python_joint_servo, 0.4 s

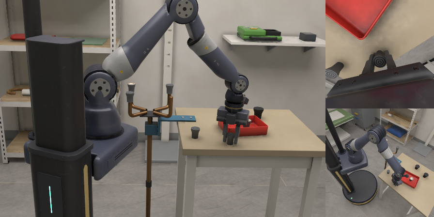R joints 57 52 83 0 46 -57, 323 -408 19, -1 1 -100, 0 -100 -1, 31. Torso joints 546. Base. Camera -990 -629 592, 88 34 -33, 37 -93 3
arm.servo_j([0.997, 0.906, 1.442, -0.005, 0.804, -0.992])
arm.gripper.move(0.031)
torso.move(0.546)
base.move(0.000, 0.000, 0.000)

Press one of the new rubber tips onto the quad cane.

arm.servo_j([0.995, 0.867, 1.443, -0.004, 0.842, -0.991])
arm.gripper.move(0.024)
